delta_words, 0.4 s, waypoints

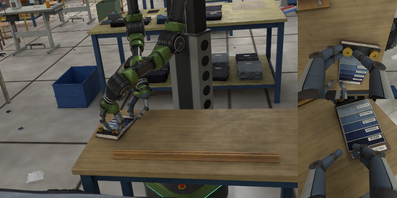R -156 781 1449, -37 76 -53, -82 0 57, 24, tips 0 -21 145, 12 20 147, -12 20 147. L -247 763 1302, 2 100 -1, -93 3 36, 23, tips 0 21 145, 12 -19 146, -12 -19 146. Base. Camera 1670, -5 44 90, 99 12 0

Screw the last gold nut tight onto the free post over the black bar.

R down 5 away 2 tipaway 0 open 5t500500500i500500500m500509503 L left 4 down 5 away 1 tipaway 0 open 1t500500500i500500501m500499501 B500500500
